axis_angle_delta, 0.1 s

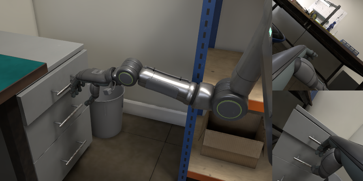R 685 -307 165, 43 -3 -90, 90 -7 43, 41, tips 18 27 148, 25 85 149, 5 86 149, -15 86 145, -33 88 130. L 362 493 213, 71 -70 -6, -69 -69 -22, 114, tips 18 13 147, 25 -124 148, 5 -124 149, -15 -125 145, -33 -123 122. Camera 202 418 711, 29 -81 -52, -94 -35 2

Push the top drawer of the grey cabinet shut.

right position: 1.8 0.0 0.0; rotation: -0.43 -0.84 0.35 0.3; gripper: 4.3; thumb: 0.0 0.0 0.0; index: 0.0 0.0 0.0; middle: 0.0 0.4 0.0; ring: 0.0 0.0 0.0; little: 0.0 0.0 0.0
left position: 0.0 0.0 0.0; rotation: 0.55 -0.84 -0.04 0.1
